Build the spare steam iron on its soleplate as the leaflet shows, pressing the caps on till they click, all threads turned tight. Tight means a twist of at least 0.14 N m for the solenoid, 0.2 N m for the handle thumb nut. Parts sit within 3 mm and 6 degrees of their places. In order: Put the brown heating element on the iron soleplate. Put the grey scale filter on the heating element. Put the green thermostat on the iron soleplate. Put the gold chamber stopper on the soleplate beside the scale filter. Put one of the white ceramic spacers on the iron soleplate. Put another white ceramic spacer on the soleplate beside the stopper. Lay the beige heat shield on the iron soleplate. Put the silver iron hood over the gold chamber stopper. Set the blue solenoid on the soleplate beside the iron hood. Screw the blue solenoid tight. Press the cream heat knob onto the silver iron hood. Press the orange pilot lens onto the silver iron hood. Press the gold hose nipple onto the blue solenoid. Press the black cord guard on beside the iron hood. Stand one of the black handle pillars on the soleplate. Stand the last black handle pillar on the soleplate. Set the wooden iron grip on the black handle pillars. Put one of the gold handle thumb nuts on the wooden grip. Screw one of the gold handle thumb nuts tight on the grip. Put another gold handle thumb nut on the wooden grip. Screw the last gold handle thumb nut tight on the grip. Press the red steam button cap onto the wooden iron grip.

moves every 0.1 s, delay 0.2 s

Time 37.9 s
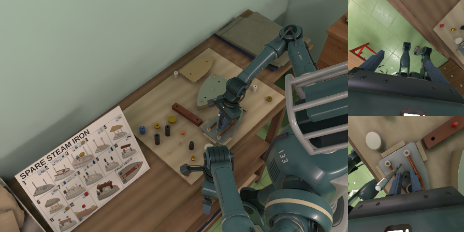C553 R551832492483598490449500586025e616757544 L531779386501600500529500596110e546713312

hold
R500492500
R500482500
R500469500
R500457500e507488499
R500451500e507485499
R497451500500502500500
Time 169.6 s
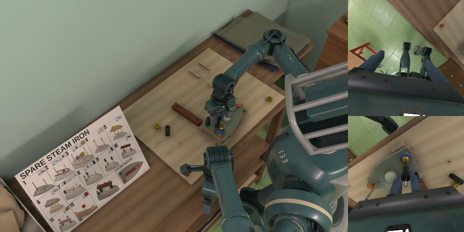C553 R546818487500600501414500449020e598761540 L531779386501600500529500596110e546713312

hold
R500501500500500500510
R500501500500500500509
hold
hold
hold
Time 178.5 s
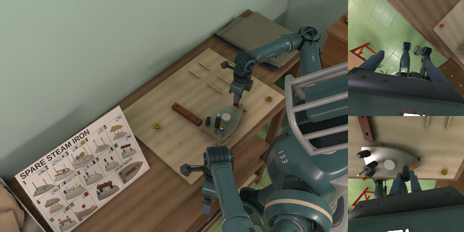C553 R566811507501600501549499587020e631760543 L531779386501600500529500596110e546713312

R500513500
R500507500
R500502500
hold
hold
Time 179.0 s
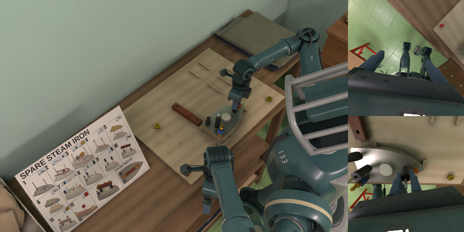C553 R566818507500600501549499587020e631761543 L531779386501600500529500596110e546713312

R500501500500500500510
R500501500500500500509
hold
hold
hold
hold
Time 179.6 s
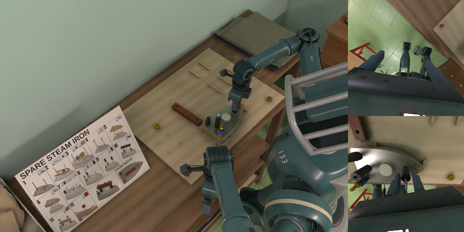C553 R566819507500600501549499587029e631761543 L531779386501600500529500596110e546713312

R500492500
R500483500
R499473500
R498466500
R491468500500501500500
R483477501500502500500e482490501
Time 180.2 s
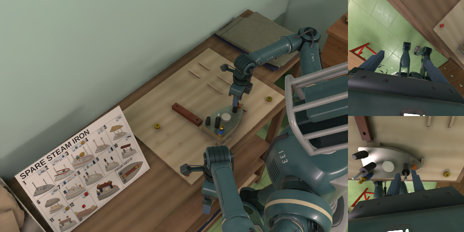C553 R566807507500600501549499587029e631759543 L531779386501600500529500596110e546713312

R473494501500503500500
R464508502500504500517
R460518502500504500500
R458522502500504500500
R457523502500505500500
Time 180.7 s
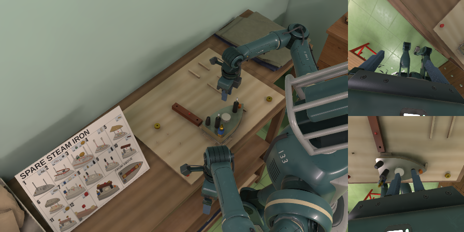C553 R550805508500600500554499584038e615757544 L531779386501600500529500596110e546713312

R456524502500505501500
R456524502500504501500
R457523502500504501500e465505489
R461522502500504501500e468504488
R466520502500504501500
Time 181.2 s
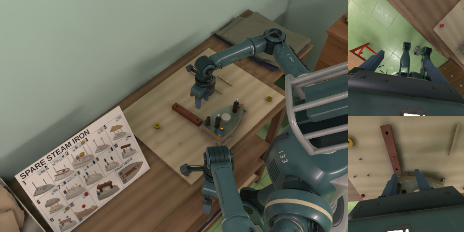C553 R526818508501600500561500579046e594760539 L531779386501600500529500596110e546713312

R478518502
R490515501
R497508501
hold
hold
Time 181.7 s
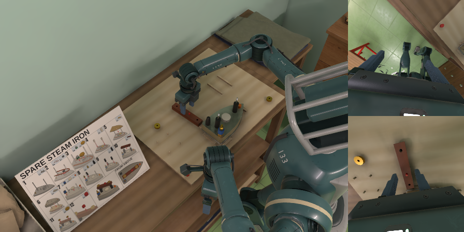C553 R515827509500600499564500577046e585763535 L531779386501600500529500596110e546713312

hold
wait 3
R500505500500501500500
R501511500
R501516499
R500519499
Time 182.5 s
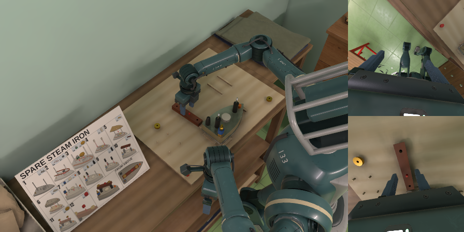C553 R516829509500600500565500576046e585764535 L531779386501600500529500596110e546713312

R500517500
R500511501500500500469
R500506500
hold
hold
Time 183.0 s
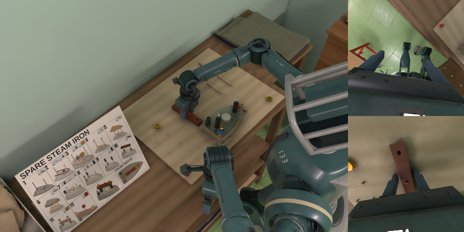C553 R516836509500600500565500576034e585767534 L531779386501600500529500596110e546713312

R500500500
hold
hold
R500493500
R500484500
R502472500500498500500
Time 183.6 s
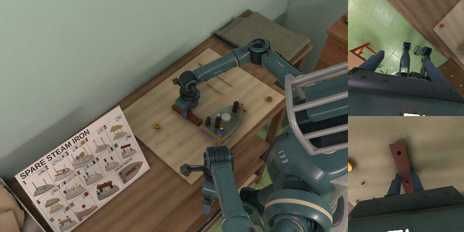C553 R516836509500600500565500576027e585766534 L531779386501600500529500596110e546713312

R505464501500493500500
R512464502500481500500
R520468503500469499500
R525472503500463499500
R527475503500460500500e525489509
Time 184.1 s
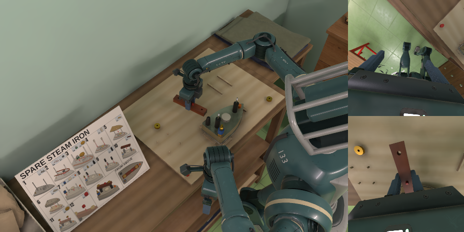C553 R521818510500600500541500591027e590760537 L531779386501600500529500596110e546713312

R527476504500459500500e525490508
R527476504500460499500e525492507
R526476504500460499500
R525477504499461499500
R522481503499466500500
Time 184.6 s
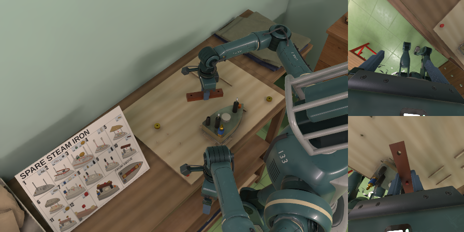C553 R536804512500600501466499594027e604755542 L531779386501600500529500596110e546713312

R517487502500473500500
R511497502500483499500
R506504501500492500500
R502505500500497500500
hold
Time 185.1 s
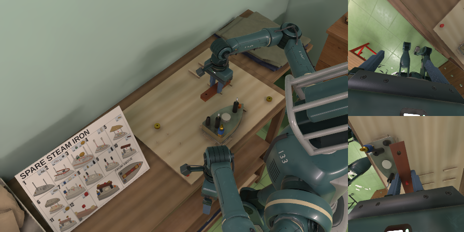C553 R544799513500600500429500571027e612755543 L531779386501600500529500596110e546713312

hold
hold
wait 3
R504500495
R508501489
R513502482501500501500
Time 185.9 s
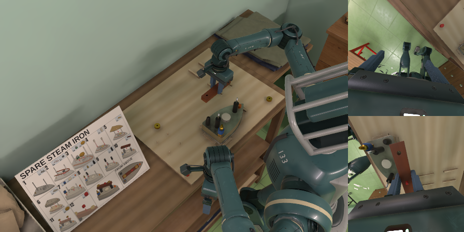C553 R545800512500600500429500570027e612756543 L531779386501600500529500596110e546713312

R516502477
R517502475500500501500
R517502476
R513503482
R508505488500500500500
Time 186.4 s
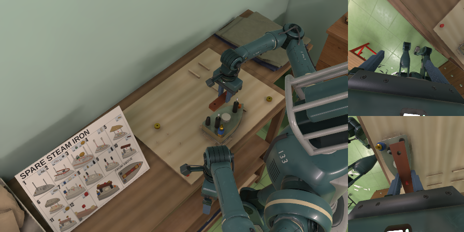C553 R554801500498600502429498570027e614756544 L531779386501600500529500596110e546713312

R504508494
R502510498
R500511500
R500510501
R500506500
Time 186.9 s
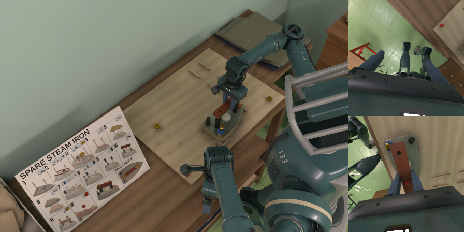C553 R556806497498600502429498570027e614757544 L531779386501600500529500596110e546713312

hold
hold
hold
R500504500
R500508500
R500510500
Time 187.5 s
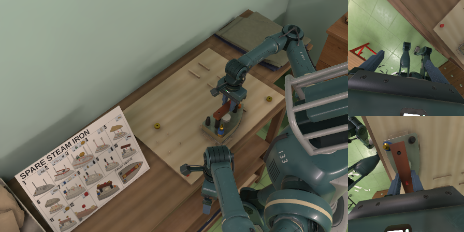C553 R556808497498600502429498570027e615758544 L531779386501600500529500596110e546713312

R500509500e501499500
R500505500
hold
hold
R500500500500500500510
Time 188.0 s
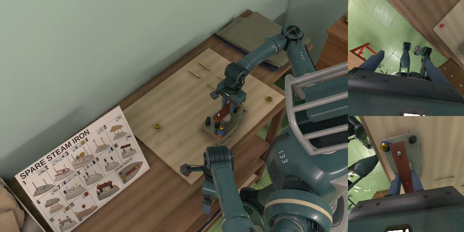C553 R556812497498600502429498570027e615758544 L531779386501600500529500596110e546713312

R500500500500500500508
hold
hold
hold
hold
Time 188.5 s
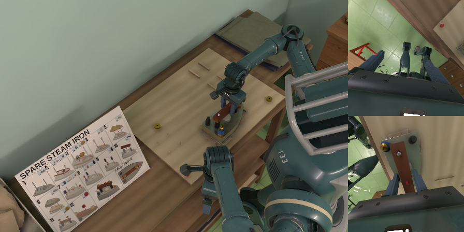C553 R556812497498600502429498570035e615758544 L531779386501600500529500596110e546713312

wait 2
R500492500
R498483500500499500500
R490477501500496500500
R479476501500492500500
R465488501500486500500
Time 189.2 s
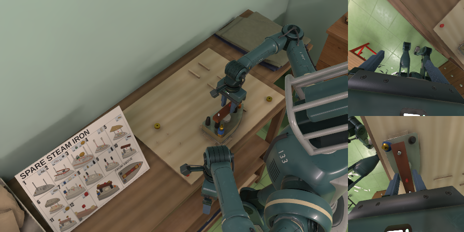C553 R555807497498600502428498569035e613756543 L531779386501600500529500596110e546713312

R454501502500482500509
R449509502500480500500e459499489
R447512502500479500500e460499487
R446514502500479500500
R447515502500478500500
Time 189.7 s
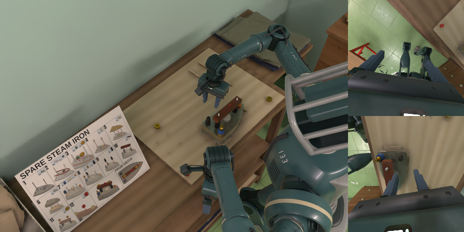C553 R532804498499600501410499544044e593755538 L531779386501600500529500596110e546713312

R448517500500475500500
R449520498501472501500
R450524495501469501500
R453527493501468500500
R456528492501468500500
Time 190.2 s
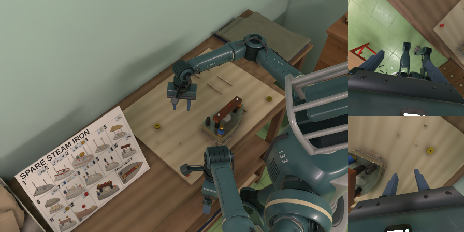C553 R504814497500600500400500498044e571759525 L531779386501600500529500596110e546713312

R462527493500470500500
R475523496500479501500
R487519498501490501500
R495511500501496501500
hold
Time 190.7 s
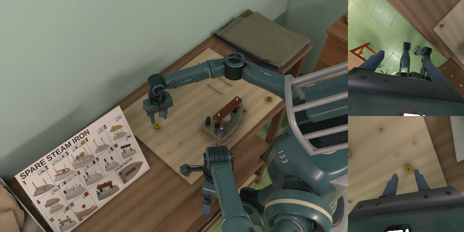C553 R485827493500600500413500451044e557766509 L531779386501600500529500596110e546713312

hold
R500500500
hold
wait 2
R500507500
R500515500
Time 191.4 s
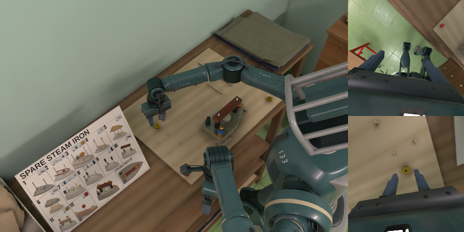C553 R484829493500600501414500449044e557767509 L531779386501600500529500596110e546713312

R500517500
R500515500500501500469
R500509500
R500504500
hold
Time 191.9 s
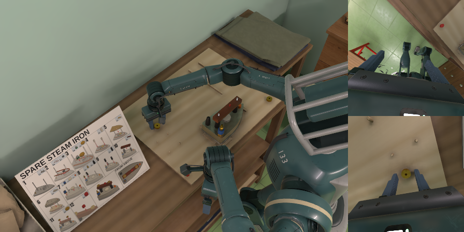C553 R484836493500600501414500450038e557770508 L531779386501600500529500596110e546713312

hold
hold
R501492500500499500500
R505483499499496500500
R518477498499488500500
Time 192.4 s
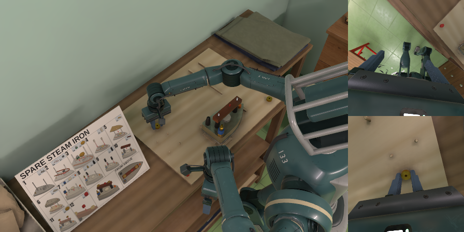C553 R484836493500600501414500450025e557770508 L531779386501600500529500596110e546713312

R531475496500480499500
R541473495500474499500
R546472493500471499500
R547472493500470499500
R547472494500469499500e531484524 Le500500499
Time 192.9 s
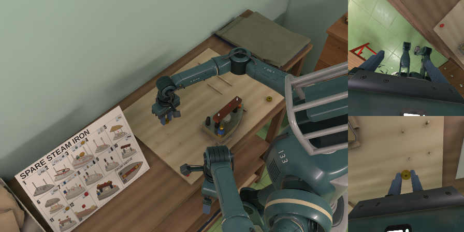C553 R499823492499600501435500424025e569762524 L531779386501600500529500596110e546713312

R547472494499469499500
R548473493499470499500
R548473493500470499500
R546473494500470500500
R539477494500474499500
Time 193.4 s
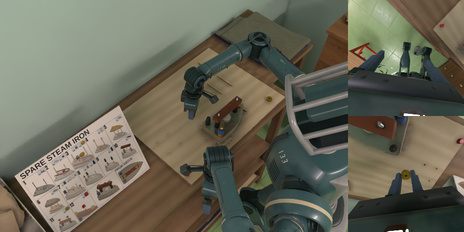C553 R525808488499600500487500401025e586756535 L531779386501600500529500596110e546713312

R531483495500479499500
R520494497500486499500
R511503499500493499500
R504505499
hold
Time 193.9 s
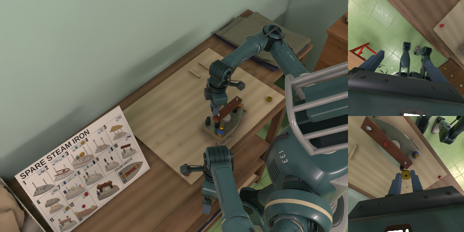C553 R542800486499600500526501403025e595754539 L531779386501600500529500596110e546713312

hold
hold
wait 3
R504501502
R508503502500500501500
R508504502
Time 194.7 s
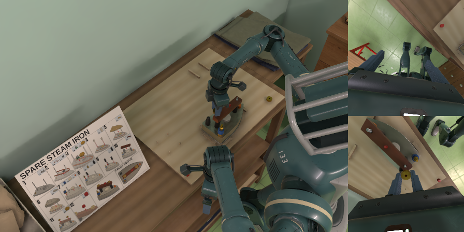C553 R542801486500600500527500404025e595755539 L531779386501600500529500596110e546713312

R505505502
R503507501
R501508500
R500507500
R500506500
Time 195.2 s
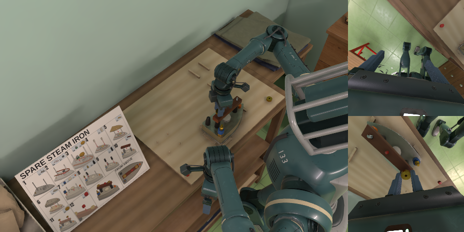C553 R546803487499600500527501404025e598756540 L531779386501600500529500596110e546713312

hold
R499502501
hold
hold
R499501501500523500500e502496501
R499500501499546500500
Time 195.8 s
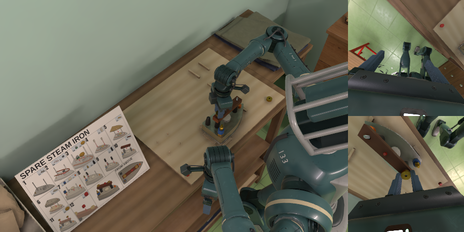C553 R546805487499600500527500404025e598757540 L531779385501600500529500596110e546713312

R499500501499554500500
R499500501499555500500
R499500500499555500500e500498500
R499500500499555500500
R499500500499555501500
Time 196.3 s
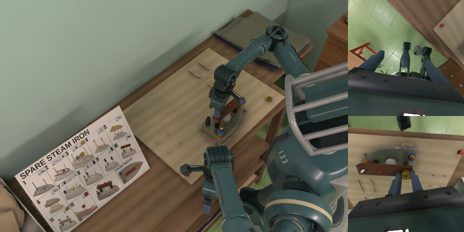C553 R546805487499600500436500423025e598755540 L531779386501600500529500596110e546713312

R499500500499555501500e502497500
R499500500499555501500
R499500500499554501500
R499500500499554501500
R498500500500555501500e500498500
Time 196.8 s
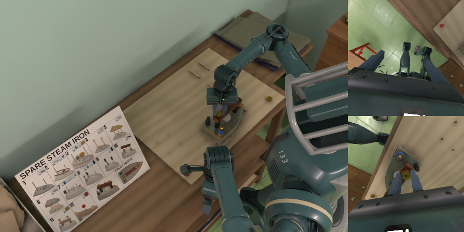C553 R546805487499600500404499527025e598755540 L531779386501600500529500596110e546713312

R498500500500555500500
R498500500499555501500e502495500
R498500500500555501500
R498500500500554500500
R498500501499554500500
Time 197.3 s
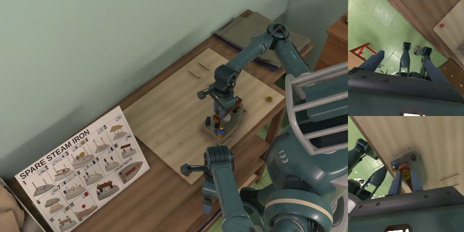C553 R546805487499600500465500594025e599753540 L531779385501600500529500596110e546713312

R498500501499554501500
R498500501500555501500e501497500
R498500501499555500500
R498500501499555501500
R498500501500555501500
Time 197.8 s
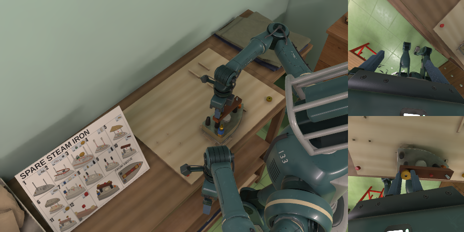C553 R546805487500600500563500577025e599752540 L531779385501600500529500596110e546713312

R498500501500555501500e501496500
R498500501500554501500
R498500501500554500500
R499500501500551500500
R499500501500531501500
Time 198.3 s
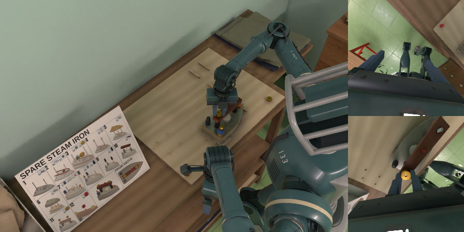C553 R546806486499600500599500484025e599752540 L531779386501600500529500596110e546713312

R499500501500511501510
R499500501500502500509
hold
hold
hold
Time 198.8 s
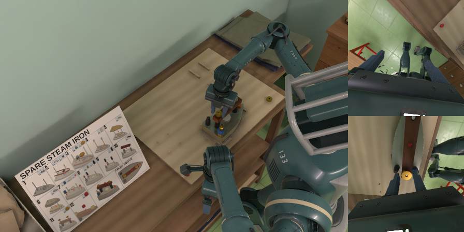C553 R545806487499600500590501457034e599752540 L531779386501600500529500596110e546713312

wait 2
R500500500500476501500e500498499
R501500500500452501500
R501500500500445500500
R500500500501445500500
R500500499501445500500e499500500
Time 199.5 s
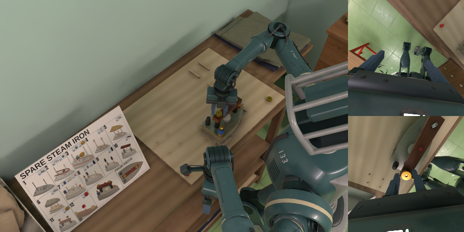C553 R546806487499600499599501513034e599752540 L531779386501600500529500596110e546713312

R500500499501444500500
R500500500500444500500
R500500500500445500500
R500500500500445501500e500499499
R500500500501444501500
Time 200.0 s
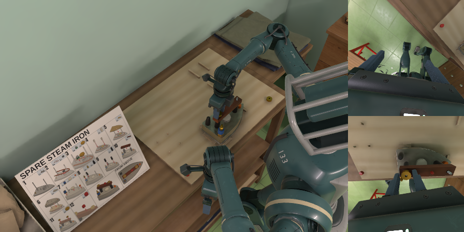C553 R546806487499600500537501593034e599753540 L531779386501600500529500596110e546713312

R500500500501445500500
R500501500500445500500
R500500500500445500500
R500500501501445500500e500499500
R500500500501444500500
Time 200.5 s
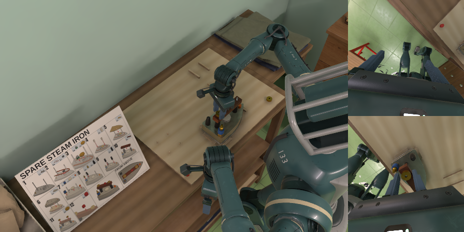C553 R546806487499600500437500578034e599754540 L531779386501600500529500596110e546713312

R500500500500444500500
R500500500500445500500
R500500500501445501500e499500499
R500500500501444501500
R500500500500444500500
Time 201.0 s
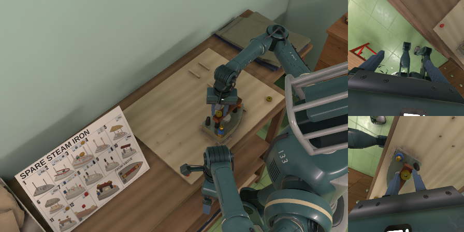C553 R546806487499600500402499483034e599755540 L531779386501600500529500596110e546713312

R500500500500445499500
R500500500501445500500e500498500
R500500500501444501500
R500500500500448500479
R500500500500468500500
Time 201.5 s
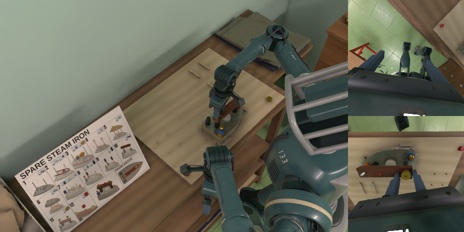C553 R546806487498600500467499405034e599755540 L531779385501600500529500596110e546713312

hold
hold
R500500500500504500500
R500500500500523500500
R500500500500545500500
